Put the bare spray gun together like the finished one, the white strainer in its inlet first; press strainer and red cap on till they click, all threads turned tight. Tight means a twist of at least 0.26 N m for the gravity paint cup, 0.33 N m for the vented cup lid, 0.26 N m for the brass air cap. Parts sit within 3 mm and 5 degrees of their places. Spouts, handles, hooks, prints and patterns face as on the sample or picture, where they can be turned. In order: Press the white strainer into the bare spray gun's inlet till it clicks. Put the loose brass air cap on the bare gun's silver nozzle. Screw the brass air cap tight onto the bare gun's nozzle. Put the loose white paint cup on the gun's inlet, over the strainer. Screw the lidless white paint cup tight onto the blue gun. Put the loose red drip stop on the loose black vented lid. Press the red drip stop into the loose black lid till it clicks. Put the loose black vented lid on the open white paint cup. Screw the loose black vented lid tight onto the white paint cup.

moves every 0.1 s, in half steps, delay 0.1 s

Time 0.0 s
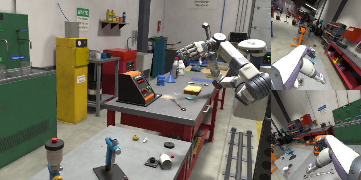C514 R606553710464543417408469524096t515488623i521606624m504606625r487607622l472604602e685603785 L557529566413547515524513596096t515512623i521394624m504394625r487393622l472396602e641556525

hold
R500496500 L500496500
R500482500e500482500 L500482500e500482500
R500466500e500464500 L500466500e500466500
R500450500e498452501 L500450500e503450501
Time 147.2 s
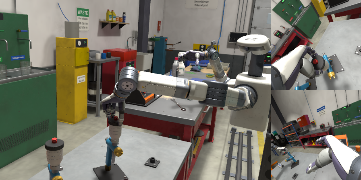C514 R588546658455543422411469534096t515488623i521606624m504606625r487607622l472604602e675596723 L486594500500600500552500414052t516487624i524420625m506421625r490457556l478458551e575555484

L501500502500510500500
hold
hold
Lt501484498i499509499m500509498
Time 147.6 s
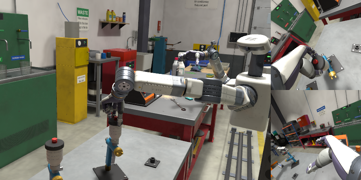C514 R588546658455543422411469534096t515488623i521606624m504606625r487607622l472604602e675596723 L486594500500600500546500411052t516487624i524420625m506421625r490457556l478458551e573555486

Lt500495500i500502500m500503500
Lt500501500i500499500m500499500
Lt500503500i500496500m500496500
Lt500504500i500494500m500494500
Lt500506500i500493500m500492500r500501502l500501501
Lt500504500i500496500m500495500r500502506l501502505
Lt499501500r500502505l500501504
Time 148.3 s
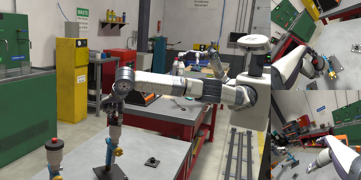C514 R588546658455543422411469534096t515488623i521606624m504606625r487607622l472604602e675596723 L486594500500600500546500411066t516494624i524413625m506414625r490458557l478459551e573555486

L500500500500498500500r500503505l501501506
L502500499500490500500r500502503
L504500499500478500500r500501503l501501504
L503500497500458500500l500500502
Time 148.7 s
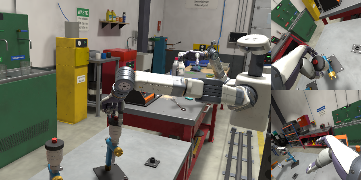C514 R588546658455543422411469534096t515488623i521606624m504606625r487607622l472604602e675596723 L486594500500600500550500413067t515494624i524412625m506413625r490461563l479461558e576556483

L502500499500440500500
L500500500500426500500r500499501l500500501
L501500502500418500500r500499501e533572464
L499500503500410500500r500499501
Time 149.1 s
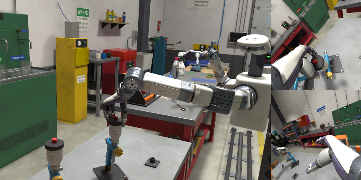C514 R588546658455543422411469534096t515488623i521606624m504606625r487607622l472604602e675596723 L487595500501600500578499437067t515494624i524412625m506413625r490461565l478461559e583562476

L497498503500400500500
L498496501498394501500e500506500
L501496497498392501500
L501498497500392500500
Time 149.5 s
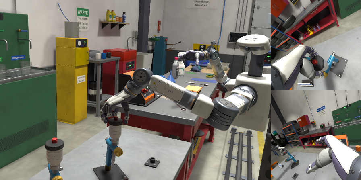C514 R587546658455543422411469534096t515488623i521606624m504606625r487607622l472604602e675596723 L486595500500600500600500509067t515494624i524412625m506413625r490460566l479461560e584568474

L500498500500392500500
L499500503500390500500
L496500501500388500500
L496500501500388500500
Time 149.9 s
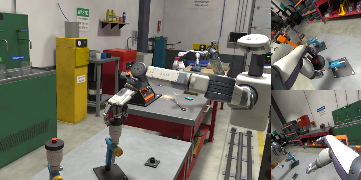C514 R588546658455543422411469534096t515488623i521606624m504606625r487607622l472604602e675596723 L487594500501600500572500569067t515494624i524412625m506413625r490460566l479461560e580548482

L498500501500388500500
L498500501500394500500
L498502501500412500500
L500502500500430500500t500491500i500510500m500510500
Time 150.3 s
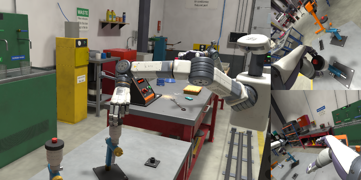C514 R588546658455543422411469534096t515488623i521606624m504606625r487607622l472604602e675596723 L486594500500600500494500600067t515494624i524412625m506413625r490460566l479461560e564540507

L502500499500456500500t500496500i500503500m500502500
L502498499500478500500t500499500i500502500m500502500
L500500500500500500500t500496500
L500500500500522500500t500496500i500501500
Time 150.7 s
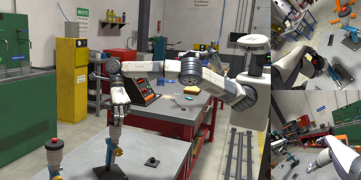C514 R588546658455543422411469534096t515488623i521606624m504606625r487607622l472604602e675596723 L486594500500600501467499594059t515490625i524416625m506416626r490460566l479461560e560542513

L500500500500546500500i500501500
L501500497500568500500t500499500m500502500
L501500497500590500500t500491499i499506500m500506499r500500499l500500498
L501500497500606500500t500482497i499510499m500509498r500500497l501500497
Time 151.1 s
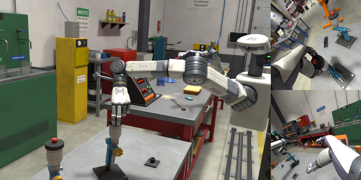C514 R588546658455543422411469534096t515488623i521606624m504606625r487607622l472604602e675596723 L486595500500600500503500600056t516487625i524417625m506417626r490460566l479461560e569539500

L502500499500610500500t500477496i499510499m500510498
L502500499501612502500t500478496r500500497l501499497
L501500497501612502500t500477496i499511499m500511498r500500497
L501500497501612502500l500500498
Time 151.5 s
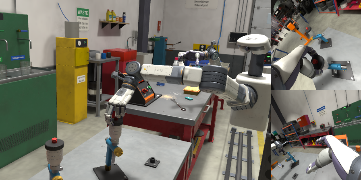C514 R588546658455543422411469534096t515488623i521606624m504606625r487607622l472604602e675596723 L486595500501600500572499569052t516485624i524418625m506418625r490460562l479460556e582552480

L499500498500610500500t499478496r500500497l500500498
L499500498500606500500
L500500500501602502500r500499497l500499498
L500502500500600500500e499510503
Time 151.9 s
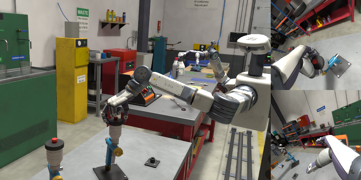C514 R588546658455543422411469534096t515488623i521606624m504606625r487607622l472604602e675596723 L486595500501600500600499509052t516486624i524419625m506418625r490460559l479460554e584570473

L499502498500594500500
L499500498498590501500r499499498l500499498
L499500498500584500500
L497500499500578500500
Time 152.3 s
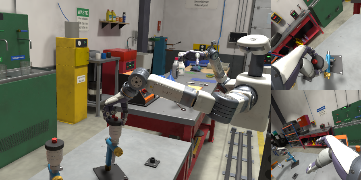C514 R588546658455543422411469534096t515488623i521606624m504606625r487607622l472604602e674596723 L487595500501600500579499439052t515486624i524419625m506418625r490459557l478459552e582561477

L498500501501564502500t500486498i500507499m500507499
L499500503501546502500t500498500i500501500m500501500r500500501l500500501
L499500503500528500500t499502500i500498500m500498500
Lt500503500i500496500m500496500
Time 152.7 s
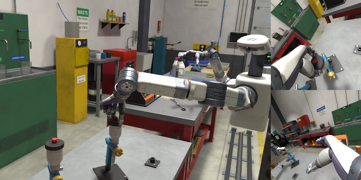C514 R588546658455543422411469534096t515488623i521606624m504606625r487607622l472604602e674596723 L486595500499600500549501413054t515488624i524419625m506418625r490459556l478458551e575556484

L499500503500500500500t499507500i500493500m500493500r500501502l500501501
L500500500500490500500i500495500m500496500r500500503l501502503
L501502497499474498500t499505500r500501503l500501502
L501502497499454498500t500501500r500500502l501502503
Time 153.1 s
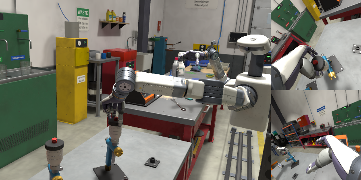C514 R588546658455543422411469534096t515488623i521606624m504606625r487607622l472604602e674596723 L486595500500600500549501413066t515493625i524412625m506412625r490459558l478460553e575556484

L502502499499436498500r500501505l501502503
L502500499500426500500t501499500i500501500r500500505
L501500502500422500500r500500504l501500502
L499500503500418500500t500499500r500500502
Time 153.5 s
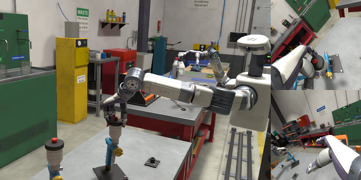C514 R588546658455543422411469534096t515488623i521606624m504606625r487607622l472604602e674596723 L487595500501600500583499444067t515495625i524413625m506412625r490460564l479462557e584566474

L497498503498410501500l500500501
L496496501499404503500r500500501l500500501e498524501
L499496498498400501500l500500501
L501498497500398500500l500499501
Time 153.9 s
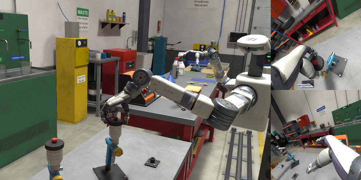C514 R587546658455543422411469534096t515488623i521606624m504606625r487607622l472604602e674596723 L486595501500600500600500496067t515494625i524413625m506412625r490460566l479462558e584573473

L502496499500394500500
L499500503500390500500
L496500501500388500500
L496500501500388500500
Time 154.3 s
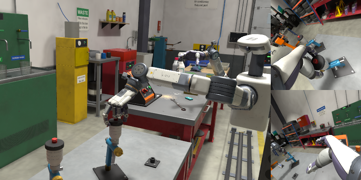C514 R588546658455543422411469534096t515488623i521606624m504606625r487607622l472604602e675596723 L487595500501600500576500565067t515494625i524413625m506412625r490460566l478461559e581549481

L498500501500388500500
L498500501500390500500
L499500503500406500500
L500502500500426500500t500495500i500506500m500506500
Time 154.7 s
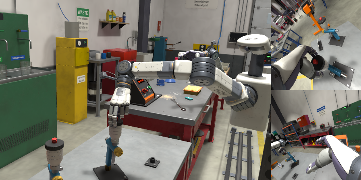C514 R588546658455543422411469534096t515488623i521606624m504606625r487607622l472604602e675596723 L486595500500600500498500600067t515494625i524413625m506412625r490460566l478461559e565539506

L502500499500448500500t500489500i500511500m500512500
L501500497500468500500t500499500i500502500m500504500
Lt500496500i499501500r500500499
Lt501489499i499504500m500503499r500500497l501500498
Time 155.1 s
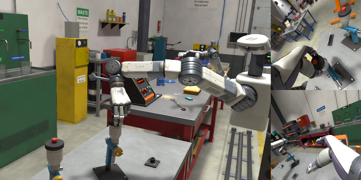C514 R588546658455543422411469534096t515488623i521606624m504606625r487607622l472604602e675596723 L486595500500600501466499594055t515488625i525419625m506418626r490460566l478461559e560542513

Lt501480497i499509499m500508498
Li499510499m500509498r500500497l501499497
Lt501480496i499515498m500513497r500500497
Lm500513498l501500498
Lt501479497r500500497l500500498
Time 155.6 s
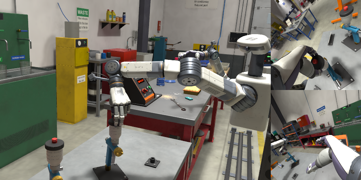C514 R588546658455543422411469534096t515488623i521606624m504606625r487607622l472604602e675596723 L486595500500600500465499594052t515486624i524419625m506419625r490460562l479460556e560542513

L500498500i498513499l500500498
hold
L500498500r500499497l500499498
hold
hold
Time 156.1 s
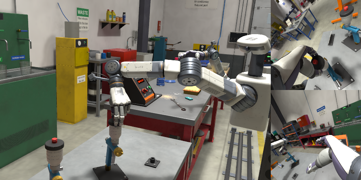C514 R588546658455543422411469534096t515488623i521606624m504606625r487607622l472604602e675596723 L486595500500600501465499594052t515486625i524420626m506420625r490460559l479460553e560542513

L501498502500508500500t502472494i498515498m500513497r500499499l500499498
L501498502500520500500t502471493m500514496
L500498500500540500500i498516497
L502498499500560500500r499499499e542476447
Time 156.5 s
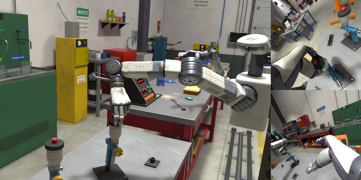C514 R587546658455543422411469534096t515488623i521606624m504606625r487607622l472604602e675596723 L486595500500600500471500596052t515486624i524420626m506420625r490459557l478458551e561541512

L502498499500584500500
L502498499500602500500
L502498499501608502500
L502498499501610502500
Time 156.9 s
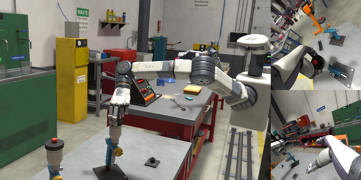C514 R587546658455543422411469534096t515488623i521606624m504606625r487607622l472604602e675596723 L486595500501600500526500597051t515486624i524420625m506420625r490458556l478458551e571538497

L502498499501612502500
L502498499500612500500
L502498499500602500500
L502498499500596500500e519598465
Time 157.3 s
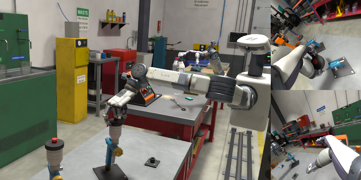C514 R587546658455543422411469534096t515488623i521606624m504606625r487607622l472604602e675596723 L486595500500600500587499549051t516486624i524420625m506420625r490458556l478458551e584554477

L500498500501586502500e508572482
L500498500501576502500
L502498499500568500500e481562507
L501498497500568500500
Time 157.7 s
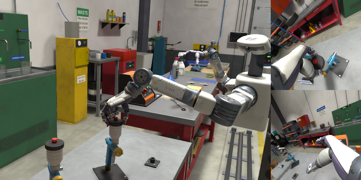C514 R588546658455543422411469534096t515488623i521606624m504606625r487607622l472604602e675596723 L486595500500600500599500490051t515486624i524420625m506420625r490458556l478458551e586569473

L501498497500576500500
L502498499500582500500
L502498499498582501500
L500498500498576501500t500473495i499516498m500514497r500499500
